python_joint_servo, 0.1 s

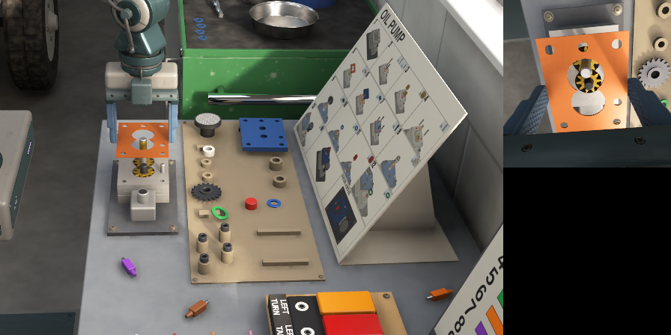R joints 3 5 -23 117 2 58 -117, 409 -164 104, 0 0 -100, 100 0 0, 84. Torso joints 421. Base. Camera 431 -1311 766, 12 84 -53, 99 -11 5
arm.servo_j([0.060, 0.093, -0.399, 2.049, 0.039, 1.009, -2.046])
arm.gripper.move(0.084)
torso.move(0.421)
base.move(0.000, 0.000, 0.000)

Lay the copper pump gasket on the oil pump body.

arm.servo_j([0.061, 0.096, -0.398, 2.065, 0.041, 0.981, -2.047])
arm.gripper.move(0.073)
